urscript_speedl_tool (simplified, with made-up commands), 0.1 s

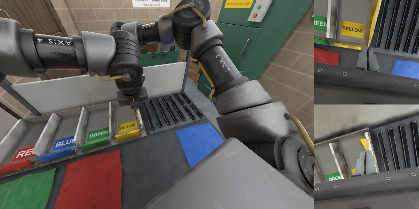R -153 347 540, -9 94 33, 96 0 27, 2. L -103 347 353, -9 94 33, 96 0 27, 2. Base. Head -32 43. Camera 565, 0 68 73, 100 0 0

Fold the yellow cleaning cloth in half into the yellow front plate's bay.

right: speedl(in_tool([0.052, -0.051, 0.061, 0.07, 0.03, -0.13]), a=5)
right: rq_move(255)
left: speedl(in_tool([0.052, -0.022, 0.065, 0.05, -0.01, -0.14]), a=5)
left: rq_move(255)
set_base([0.000, 0.000, 0.00])
set_head([0.00, 0.00])
